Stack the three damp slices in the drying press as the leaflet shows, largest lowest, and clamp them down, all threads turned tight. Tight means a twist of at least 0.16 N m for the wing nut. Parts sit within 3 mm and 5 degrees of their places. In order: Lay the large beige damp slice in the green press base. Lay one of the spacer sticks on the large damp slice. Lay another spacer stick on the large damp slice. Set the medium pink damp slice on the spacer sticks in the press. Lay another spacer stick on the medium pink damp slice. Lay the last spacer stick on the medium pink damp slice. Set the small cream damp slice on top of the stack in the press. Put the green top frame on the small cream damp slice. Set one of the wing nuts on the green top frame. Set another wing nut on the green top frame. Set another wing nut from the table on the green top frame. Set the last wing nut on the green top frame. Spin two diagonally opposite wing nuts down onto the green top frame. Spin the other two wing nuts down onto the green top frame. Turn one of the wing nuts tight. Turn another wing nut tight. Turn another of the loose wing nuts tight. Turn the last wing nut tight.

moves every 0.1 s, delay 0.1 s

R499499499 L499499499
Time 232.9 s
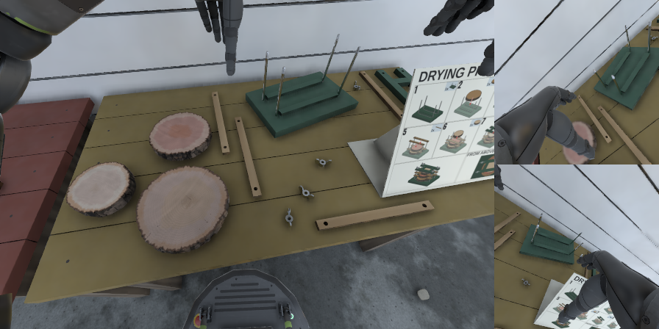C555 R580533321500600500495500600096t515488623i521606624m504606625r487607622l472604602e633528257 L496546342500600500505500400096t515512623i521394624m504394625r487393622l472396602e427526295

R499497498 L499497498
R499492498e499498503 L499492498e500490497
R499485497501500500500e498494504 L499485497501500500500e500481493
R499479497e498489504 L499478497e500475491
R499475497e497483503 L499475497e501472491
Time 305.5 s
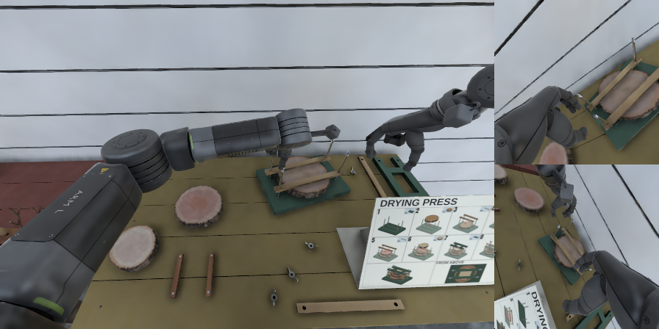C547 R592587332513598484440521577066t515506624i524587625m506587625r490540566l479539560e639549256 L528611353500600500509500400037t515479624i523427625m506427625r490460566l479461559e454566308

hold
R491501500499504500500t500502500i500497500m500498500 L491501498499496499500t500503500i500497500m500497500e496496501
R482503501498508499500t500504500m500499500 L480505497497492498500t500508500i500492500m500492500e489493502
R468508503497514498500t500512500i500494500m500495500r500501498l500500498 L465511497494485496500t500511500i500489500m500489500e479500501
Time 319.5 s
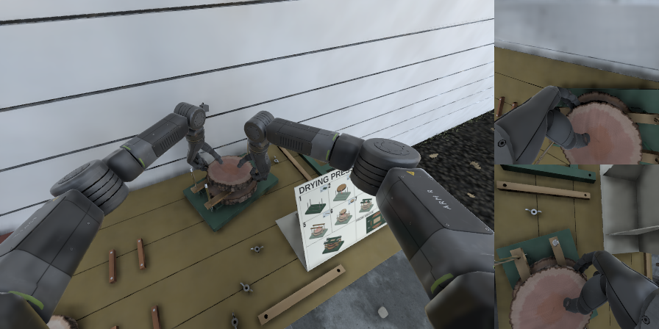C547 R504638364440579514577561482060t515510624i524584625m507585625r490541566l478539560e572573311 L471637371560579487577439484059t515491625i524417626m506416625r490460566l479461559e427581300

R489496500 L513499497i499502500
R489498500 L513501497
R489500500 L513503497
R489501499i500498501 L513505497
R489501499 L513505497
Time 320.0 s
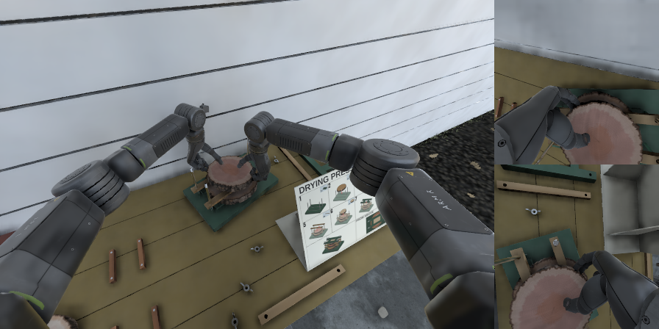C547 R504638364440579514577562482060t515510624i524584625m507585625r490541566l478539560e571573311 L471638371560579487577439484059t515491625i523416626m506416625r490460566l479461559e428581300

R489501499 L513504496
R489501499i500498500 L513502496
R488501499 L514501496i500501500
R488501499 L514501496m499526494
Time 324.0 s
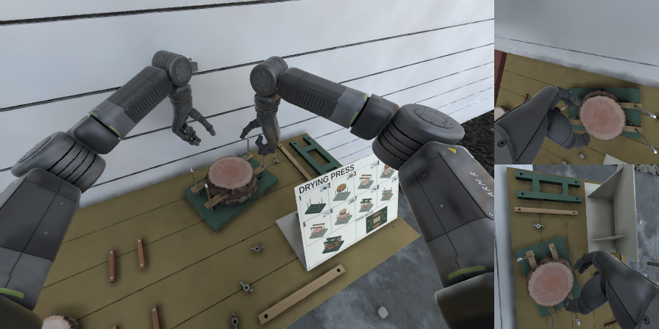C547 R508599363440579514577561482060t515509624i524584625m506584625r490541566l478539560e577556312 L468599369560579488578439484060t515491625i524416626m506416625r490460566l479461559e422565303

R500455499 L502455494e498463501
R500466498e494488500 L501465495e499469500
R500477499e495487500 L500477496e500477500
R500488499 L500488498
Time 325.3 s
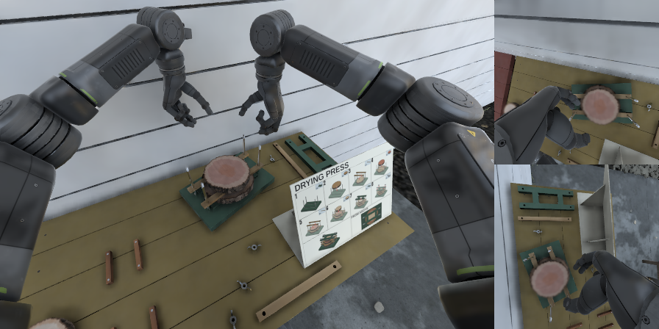C547 R508582362441579513577561481060t515509624i524584625m506584625r490541566l478539560e577545311 L469582367560579488577439484060t515491625i524416626m506416625r490460566l479461559e421548301

B463484440
B458482432
B455481427
B454481424
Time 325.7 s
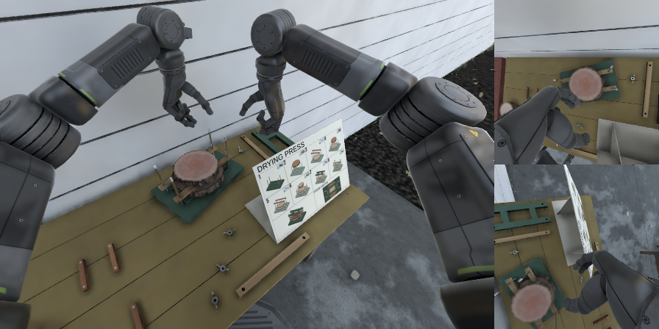C547 R508581362440579514577561482060t515509624i524584625m506584625r490541566l478539560e576545312 L469581367560579488578439484060t515491625i524416626m506416625r490460566l479461559e420548302

B454482424
B456482426
B459483431
B463484439
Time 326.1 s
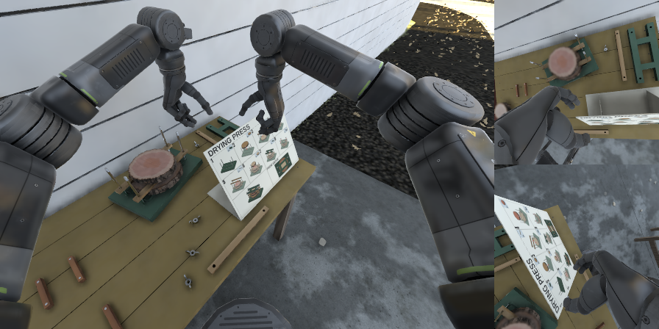C547 R508581363440579514577561482060t515509624i524584625m506584625r490541566l478539560e575545312 L468582367560579488578439484060t515491625i524416626m506416625r490460566l479461559e420548303

B468487448
B476489460
B485493474
B493496487
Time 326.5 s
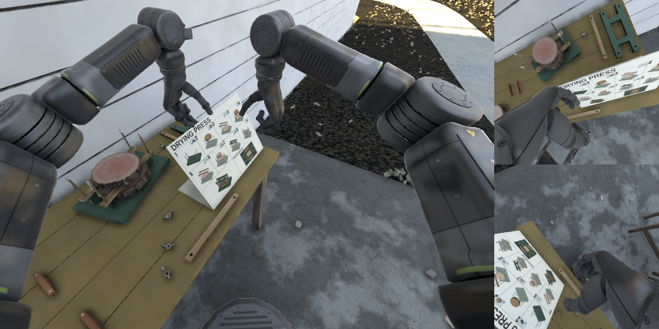C547 R507581363440579514577562482060t515509624i524584625m506584625r490541566l478539560e575545312 L468581368560579488578439484060t515491625i524416626m506416625r490460566l479461559e421548304

hold
hold
hold
hold
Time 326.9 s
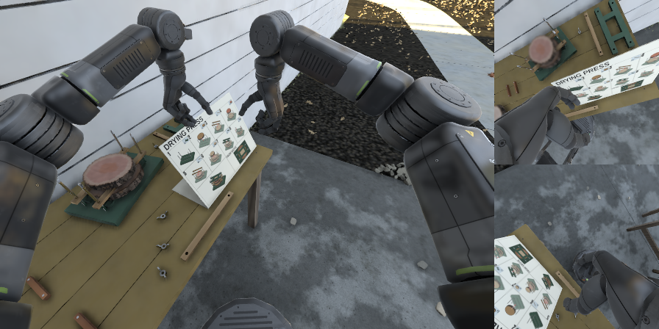C547 R508582363440579513577561482060t515509624i524584625m506584625r490541566l478539560e575545312 L468582368560579488578439484060t515491625i524416626m506416625r490460566l479461559e421548303

hold
hold
hold
hold
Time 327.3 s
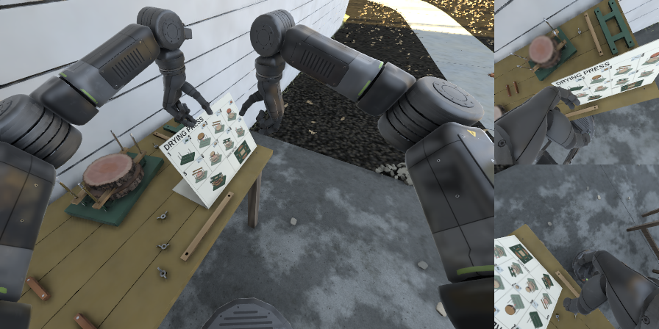C547 R508581363440579514577561482060t515509624i524584625m506584625r490541566l478539560e575545313 L468581367560579488578439484060t515491625i524416626m506416625r490460566l479461559e420548303

R505500498500496499500 L500505496501501502500m500501500
R512500495500491498500 L501512490502502504500
R522500492500483497500e517497496 L502523482503503507500t500490499i499505499m500505499r500499499l500499499
R529500489501476496500e524490493 L502531476504504510500t500499500i500501500m500502500r500499500l500499500
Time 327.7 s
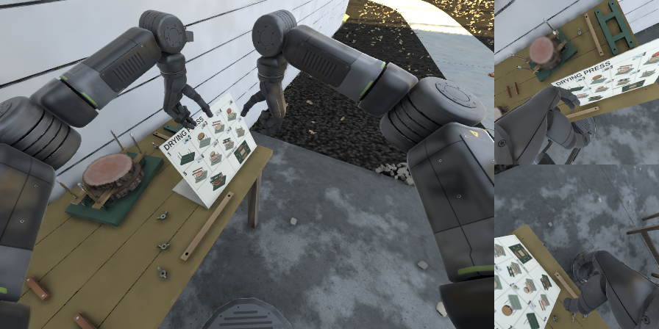C547 R510582362441580510578560486060t515509624i524584625m506584625r490541566l478539560e577545312 L468584366558581488579441482060t515491625i524416626m506416625r490460566l479461559e419550302

R536500487501470495500e530490490 L502541470504505513500t500494500i500503500m500504500
R539501486501467494500 L503547466505506515500t500502500i500501500m500500501l500500501
R541502486501465494500 L504551464505507516500r500501500e491515495
R540502486502465494500 L503551465505507515500m500499500e495509497
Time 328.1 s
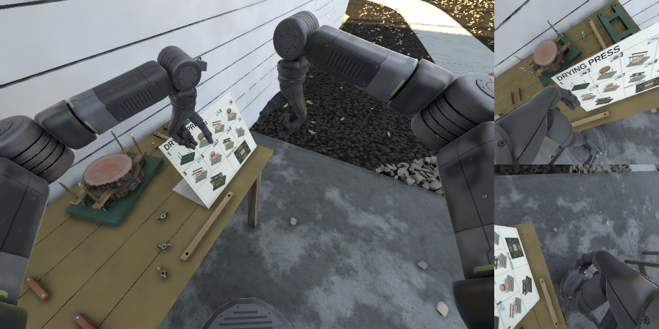C547 R523582357446583490582555517060t515509624i524584625m506584625r490541566l478539560e588542309 L469600355543590490586456474051t515485625i524419625m506420625r490459566l479461559e413557300

R540502485503465494500 L502551465505507515500e500511499
R539501484504465494500 L502551464506507516500e505515501
R539502484504465495500 L503552464506507516500
R539501484504465495500 L503552466505507515500
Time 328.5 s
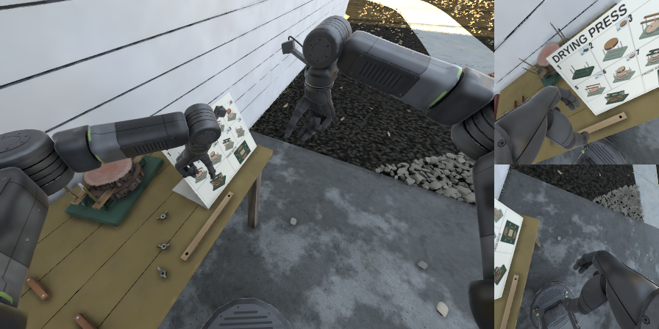C547 R537584352460587472571548552060t515509624i524584625m506584625r490541566l478539560e602543303 L469619344524597493590475464053t515487624i524420625m506419625r490460566l479461559e412562299

R539501484505465496500 L503554471504506512500
R538502483506465497500 L501554477503504510500e517528501
R538502483506465498500 L500551485502502506500e515526499
R538502482506465498500 L500545491502501504500e513523498
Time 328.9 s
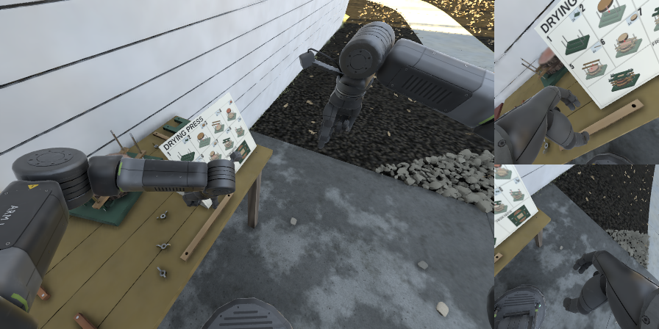C547 R556585345484592464535539585060t515509624i524584625m506584625r490541566l478539560e616545292 L469643331503600499589496454053t515487624i524420625m506419625r490460566l479461559e418572300

R539501482506465499500 L500535496
R538502482506465500500 L499523498
R539501482506465501500 L499511499
R538502482506466501500
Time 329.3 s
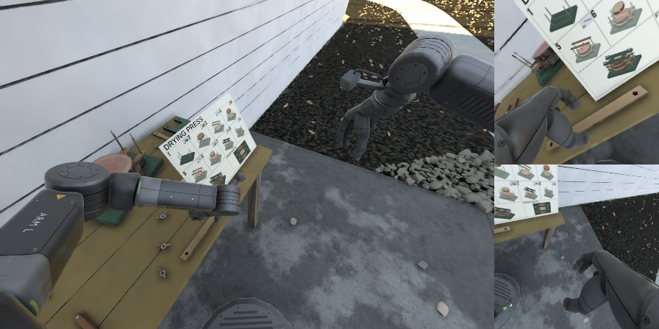C547 R572586339501595469492531595060t515509624i524584625m506584625r490541566l478539560e629549277 L469658329500600500589501454053t515487624i524420625m506419625r490460566l479461559e422580299

R536501483506468501500
R532501485506471501500
R524500488504478501500
R516500492502485501500
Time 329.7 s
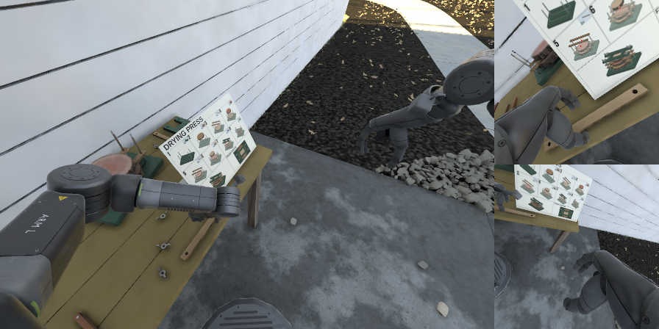C547 R587587334511597480451523584060t515509624i524584625m506584625r490541566l478539560e637552261 L469659329500600500589500454053t515487624i524420625m506419625r490460566l479461559e422581299

R507499496501492501500
R502499498
hold
hold
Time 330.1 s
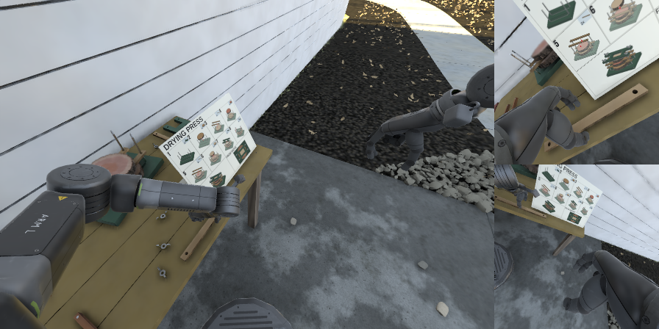C547 R592588332512598484439521577060t515509624i524584625m506584625r490541566l478539560e639552257 L469659329500600500589500454053t515487624i524420625m506419625r490460566l479461559e422581299

L499499499
hold
R497499498 L498499499
hold
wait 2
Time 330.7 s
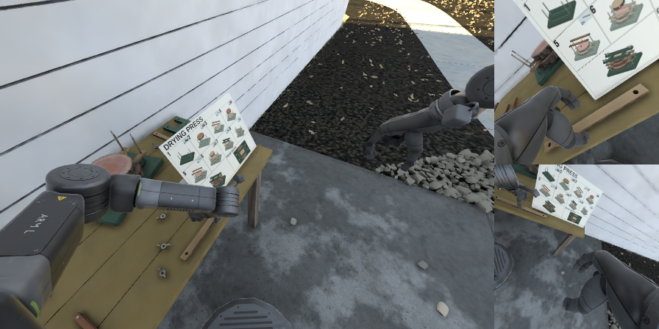C547 R592588332512598483440521577060t515509624i524584625m506584625r490541566l478539560e639552257 L469659329500600500589500454053t515487624i524420625m506419625r490460566l479461559e421581299

L499506499t500497500i500503500m500503500
R499499499 L499513499t500491500i500508500m500508500
L499517498499501499500t500488500i500512500m500512500
L500515499t500489500i500512500m500512500
L499513499t500490500i500510500m500510500
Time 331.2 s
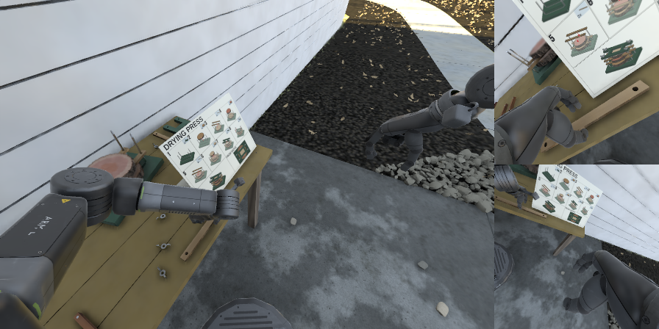C547 R592588332512598483440521577060t515509624i524584625m506584625r490541566l478539560e639552257 L469663329500600500588500453038t515480624i524427625m506426625r490460566l479461559e422583298

L500511499t500497500i500505500m500505500
L499507499t500497500i500503500m500503500
L499504499t500498499m500502499
Lt500489497i499506499m500506498r500499498l500500498
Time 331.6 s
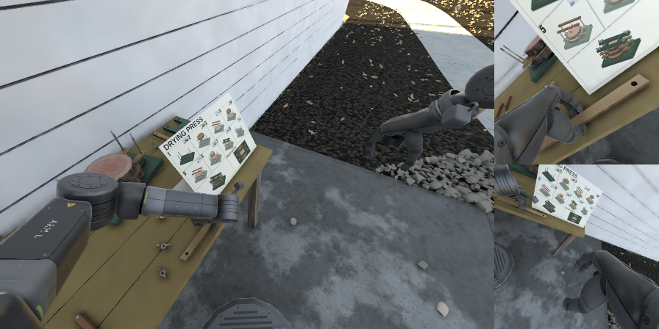C547 R592588332512598483440521577060t515509624i524584625m506584625r490541566l478539560e639552257 L469668329500600499588499453022t515473625i524436625m506435625r490460566l479461559e423586298

L499500499t501481494i499509497m500509496r500500497
Lt502480494i499510497m499510497l501500497
Lt502482495m499509497r500500497
Lt501484495i499508497m499508497r500500497l501499498
Lt501487496i499507498m500506497r500500497l500500498
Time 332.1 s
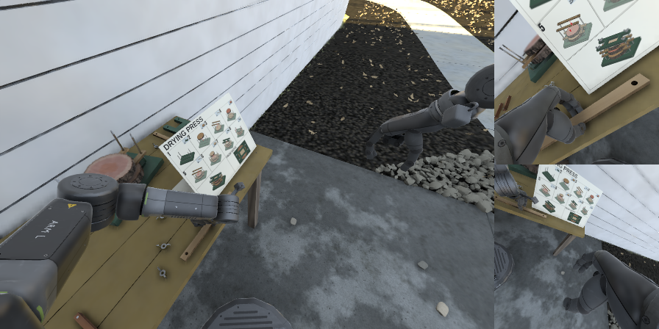C547 R592588332512598483440521577060t515509624i524584625m506584625r490541566l478539560e639552257 L469668329500600499588499453017t515470624i524438625m506438625r490460563l479461557e423586298

Lt501490497i499505498m500505498r500500497l500500498
Lt501491498i499504499m500504499r500500497l500500498
Lt501492498l500499498
Lm500504499r499499498l500499498
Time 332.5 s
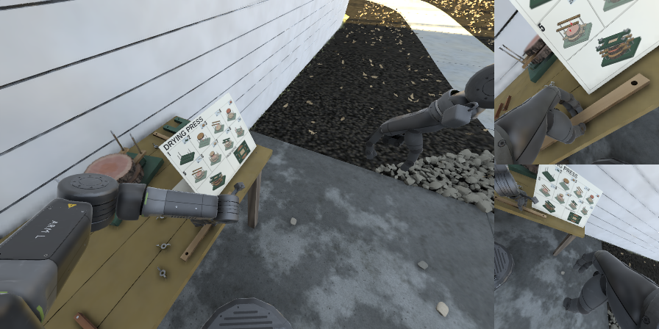C547 R592588332512598483440521577060t515509624i524584625m506584625r490541566l478539560e639552257 L469668329500600499588499453018t515471624i524438625m506438625r491460559l479460553e423586298

Lt501493498l500499498
Li500504499l502502502
hold
Lt500492498m500503499
Lr500500499
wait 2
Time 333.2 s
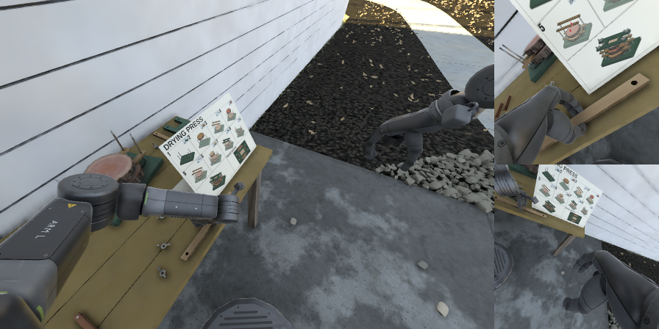C547 R592588332512598483440521577060t515509624i524584625m506584625r490541566l478539560e639552257 L469668329500600499588499453018t515471624i524438625m507438625r490459558l480462554e423586298

hold
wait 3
L499492500e500493503
L497482500
L494467502500499500500
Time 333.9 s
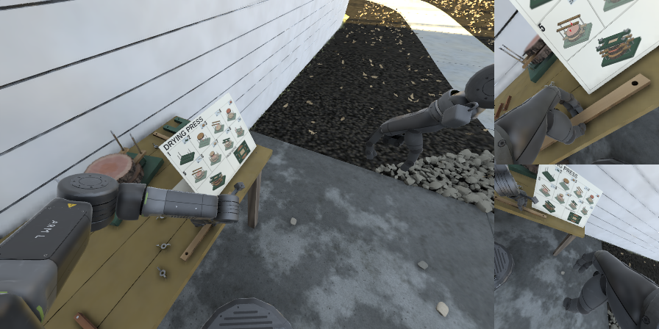C547 R592588332512598483440521577060t515509624i524584625m506584625r490541566l478539560e639552257 L469668329500600499588499453018t515471624i524438625m507438625r490459558l480462554e423585298

L491455503
L487444505500498500500e481469503
L482439506500497500500e479464502
L480436508500497500500e479462500
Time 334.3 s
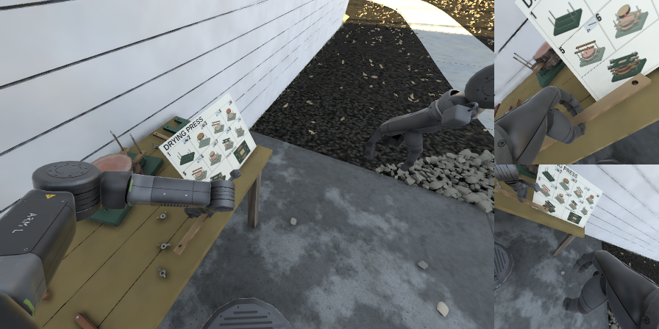C547 R592588332512598483440521577060t515509624i524584625m506584625r490541566l478539560e639552257 L466652330500600499589499454018t515471624i524438625m507438625r490459558l480462554e417577299

L480436508500497500500e481457499
L480436508500497500500e485442499
L480437508500497500500e488433496
L480436508500497500500e493432492
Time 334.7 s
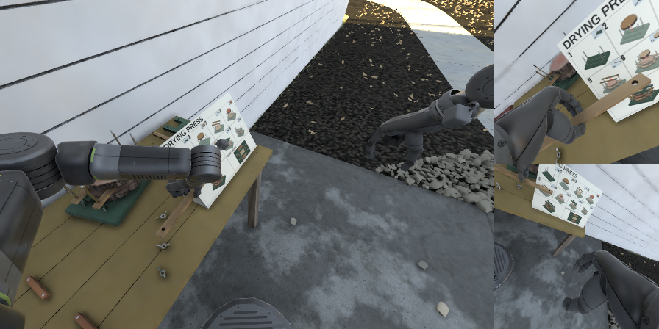C547 R592588332512598483440521577060t515509624i524584625m506584625r490541566l478539560e639552257 L458626334501600500591499458018t515471624i524438625m507438625r490459558l480462554e409558298

L479436508500497501500e494436487
L477439508500497501500e492446483
L474443510500496500500e487467482
L467453514500496500500
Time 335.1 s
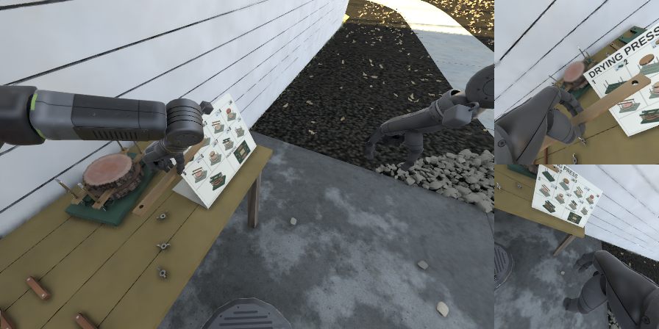C547 R592588332512598483440521577060t515509624i524584625m506584625r490541566l478539560e639552257 L450602337500600500592500462018t515471624i524438625m507438625r490459558l480462554e405533293

L460466517499497500500
L450480521500497500500
L443491524500497500500
L439498526501497500500e481506485
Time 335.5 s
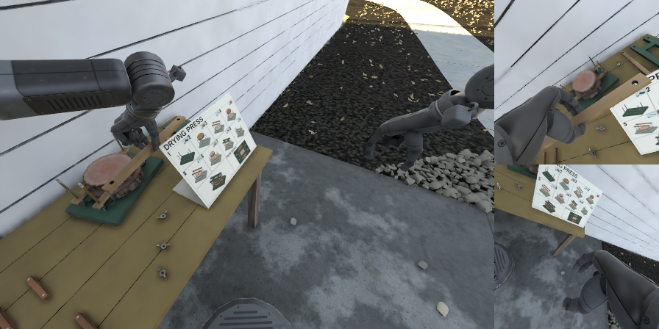C547 R592588332512598483440521577060t515509624i524584625m506584625r490541566l478539560e639552257 L435587344501600499594499466018t515471624i524438625m507438625r490459558l480462554e398529286

L438500526501497501500e485506488
L440503525501497501500e488507491
L443508524500497501500e492509495
L447519523500497500500e495513499
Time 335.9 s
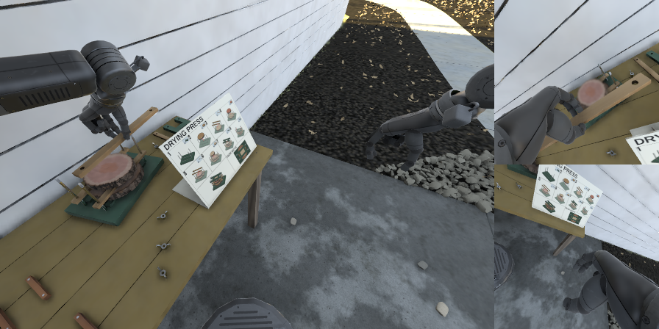C547 R592588332512598483440521577060t515509624i524584625m506584625r490541566l478539560e639552257 L411587354500600499595499470018t515471624i524438625m507438625r490459558l480462554e391531281

L451530521501497500500e497518503
L456541518501497500500e499522506
L460546516501497501500e502524509
L465547515501497501500e505526511
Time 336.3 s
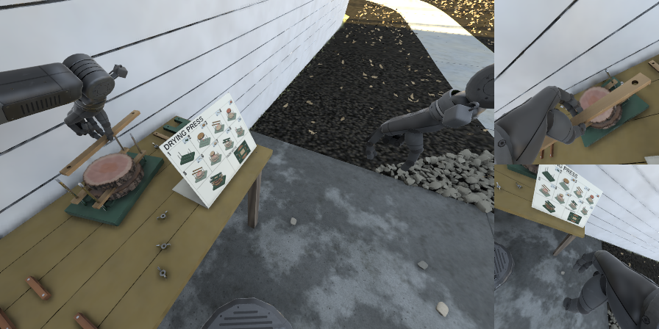C547 R592588332512598483440521577060t515509624i524584625m506584625r490541566l478539560e639552257 L391598362501600499597499474018t515471624i524438625m507438625r490459558l480462554e390538281

L469543513501497501500e507523510
L477532510
L486521506501499500500
L494510503
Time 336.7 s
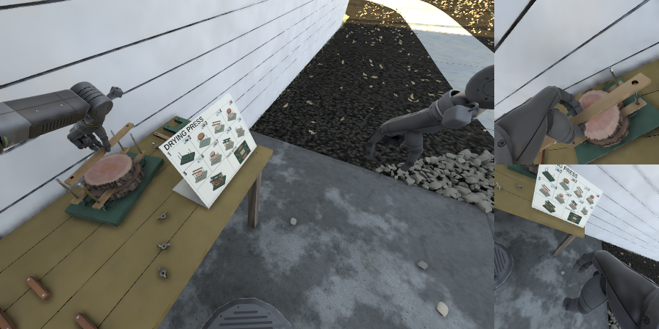C547 R592588332513598483440521577060t515509624i524584625m506584625r490541566l478539560e639552256 L379615367500600499598499478018t515471624i524438625m507438625r490459558l480462554e392547285

hold
hold
hold
hold
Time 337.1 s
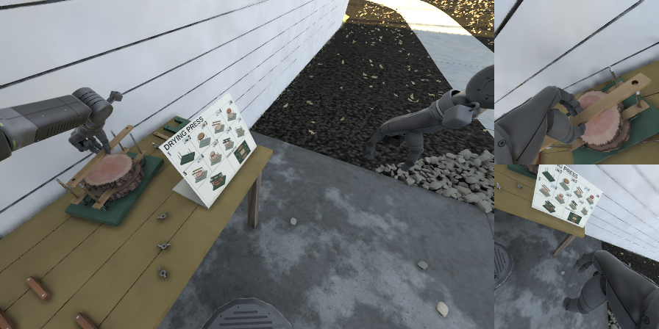C547 R592588332512598483440521577060t515509624i524584625m506584625r490541566l478539560e639552256 L377617369500600500598499478018t515471624i524438625m507438625r490459558l480462554e393548286

hold
L501499499
hold
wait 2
L501501499499499501500
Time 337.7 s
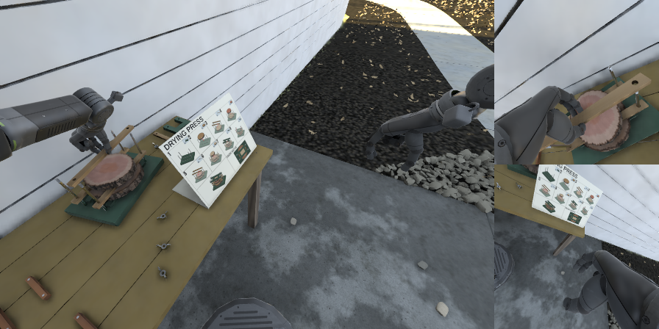C547 R592588332512598483440521577060t515509624i524584625m506584625r490541566l478539560e639552257 L377617369500600500598500478018t515471624i524438625m507438625r490459558l480462554e393548286

L502502498498498501500
L502502498498498501500
hold
hold
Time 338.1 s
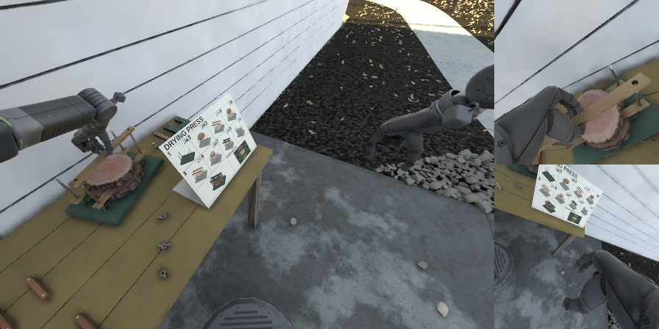C547 R592588332512598483440521577060t515509624i524584625m506584625r490541566l478539560e639552257 L378618368499600498598500480018t515471624i524438625m507438625r490459558l480462554e394549288

L499499499
hold
L499500499
L499501499499500500500
L499502499
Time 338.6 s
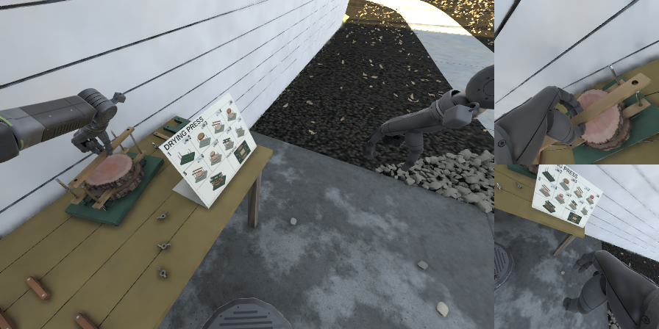C547 R592588332512598483440521577060t515509624i524584625m506584625r490541566l478539560e639552257 L378619368499600497598500480018t515471624i524438625m507438625r490459558l480462554e395549288

L500502499
L500503499
L500503499
L500503499
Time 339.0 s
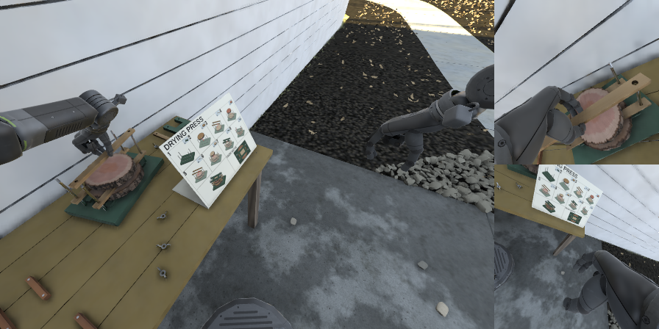C547 R592588332512598483440521577060t515509624i524584625m506584625r490541566l478539560e639552256 L378620368499600497598500480018t515471624i524438625m507438625r490459558l480462554e395550288

L500503499
L500503499
hold
hold
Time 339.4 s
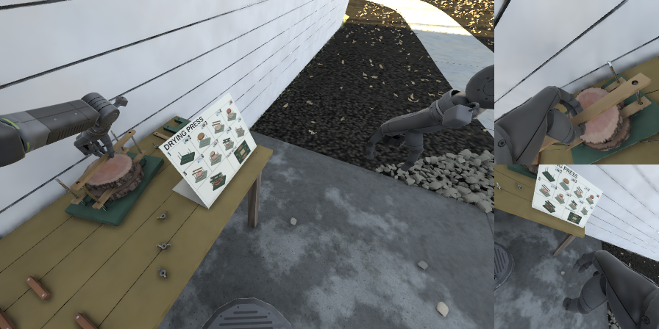C547 R592588332512598483440521577060t515509624i524584625m506584625r490541566l478539560e639552256 L378622368499600497598500480018t515471624i524438625m507438625r490459558l480462554e395551289

hold
hold
hold
L499499498
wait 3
L500504499
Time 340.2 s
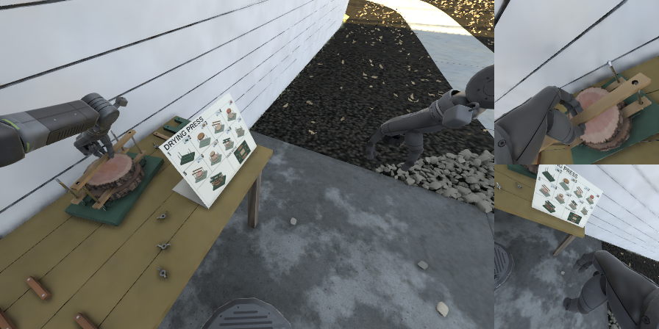C547 R592588332512598483440521577060t515509624i524584625m506584625r490541566l478539560e639552256 L377622368499600497598500480018t515471624i524438625m507438625r490459558l480462554e395551288

L500510499
L500520499
L500526499
L500530498
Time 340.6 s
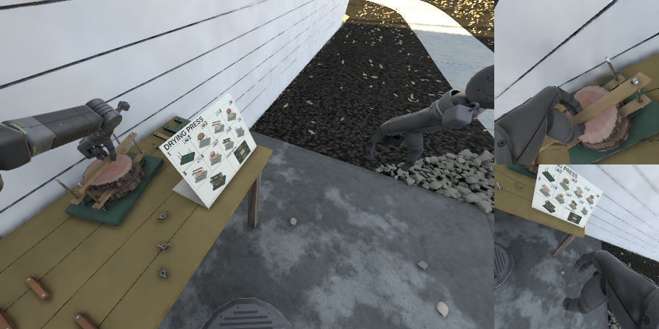C547 R592588332512598483440521577060t515509624i524584625m506584625r490541566l478539560e639552257 L378627368499600497598500480018t515471624i524438625m507438625r490459558l480462554e396553289

L499528499e508513506
L500521499
L500514499
L500508499
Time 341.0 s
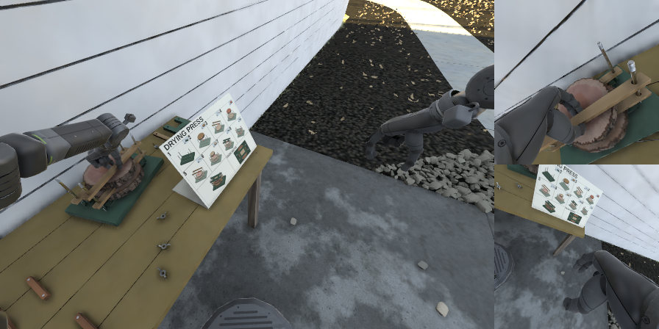C547 R592588332512598483440521577060t515509624i524584625m506584625r490541566l478539560e639552256 L378638368499600496598500480018t515471624i524438625m507438625r490459558l480462554e399559291

L500504499
L500501499
hold
hold
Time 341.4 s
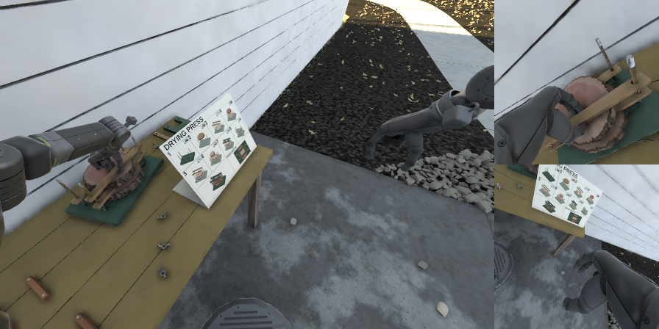C547 R592588332512598483440521577060t515509624i524584625m506584625r490541566l478539560e639552256 L378640368499600497598500480018t515471624i524438625m507438625r490459558l480462554e399560291

hold
Lt500496499i500502499m500502499l500501500
Lt501500500i500501500m500501500l500500501
Lt500501500i500499500m500499500l500499500
